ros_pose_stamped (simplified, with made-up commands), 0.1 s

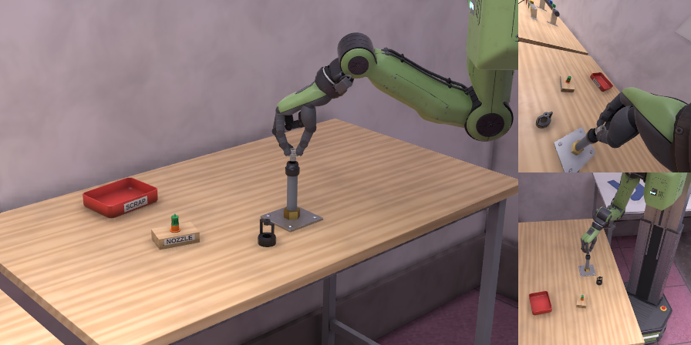R 409 -232 952, 5 -1 -100, 96 -27 5, 6, tips 15 35 124, 24 56 126, 7 56 125, -10 42 57. Base. Camera 402 1351 1528, 4 -93 -37, -100 -5 0
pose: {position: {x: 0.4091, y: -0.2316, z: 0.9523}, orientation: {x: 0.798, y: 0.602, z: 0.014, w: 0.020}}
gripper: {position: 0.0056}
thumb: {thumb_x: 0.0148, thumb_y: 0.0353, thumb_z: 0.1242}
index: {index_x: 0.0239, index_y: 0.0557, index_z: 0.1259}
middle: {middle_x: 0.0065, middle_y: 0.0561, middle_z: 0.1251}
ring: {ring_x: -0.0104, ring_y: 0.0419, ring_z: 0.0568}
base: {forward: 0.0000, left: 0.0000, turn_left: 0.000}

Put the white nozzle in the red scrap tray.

pose: {position: {x: 0.4092, y: -0.2313, z: 0.9595}, orientation: {x: 0.800, y: 0.600, z: 0.014, w: 0.020}}
gripper: {position: 0.0000}
thumb: {thumb_x: 0.0161, thumb_y: 0.0456, thumb_z: 0.1211}
index: {index_x: 0.0225, index_y: 0.0496, index_z: 0.1236}
middle: {middle_x: 0.0059, middle_y: 0.0512, middle_z: 0.1226}
ring: {ring_x: -0.0104, ring_y: 0.0419, ring_z: 0.0566}
base: {forward: 0.0001, left: 0.0000, turn_left: 0.000}
